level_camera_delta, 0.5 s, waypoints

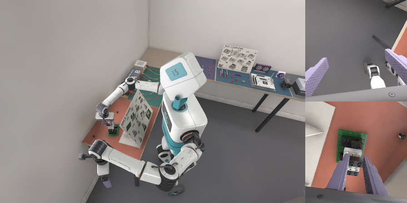R -322 1094 763, -1 99 17, -100 -1 -2, 30. L -202 881 309, 0 100 0, -21 0 98, 128. Base. Camera 2029, 3 73 69, 100 -4 0

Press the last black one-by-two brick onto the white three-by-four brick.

R502519503500501500490 B500500500
